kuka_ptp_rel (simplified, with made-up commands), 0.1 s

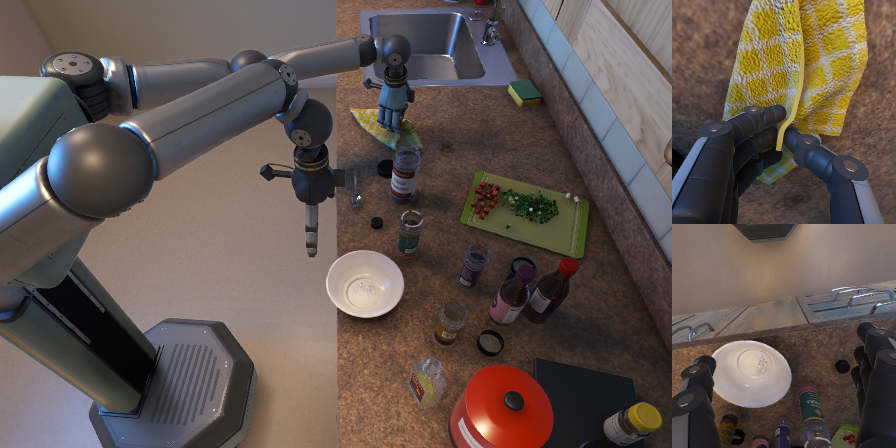R joints 122 -9 -117 70 -70 40 79, 553 84 163, 0 0 -100, 0 100 0, 126, tips 0 -75 145, 23 74 147, 0 74 147, -23 74 147. L joints 73 28 6 19 -30 -87 -119, 724 547 36, 9 6 -99, 51 85 10, 2, tips 0 8 145, 23 -9 146, 0 -12 147, -23 -9 146. Torso joints 736. Camera 651 -460 828, -7 62 -78, 100 8 -2

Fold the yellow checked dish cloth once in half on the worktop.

L: PTP_REL {A1 -0.47, A2 0.02, A3 0.82, A4 0.96, A5 -1.51, A6 -0.69, A7 1.26}
L: GRIP(1.4)
L: SET_thumb({thumb_x 0.0, thumb_y 1.6, thumb_z -0.2})
L: SET_index({index_x 0.0, index_y -0.7, index_z 1.0})
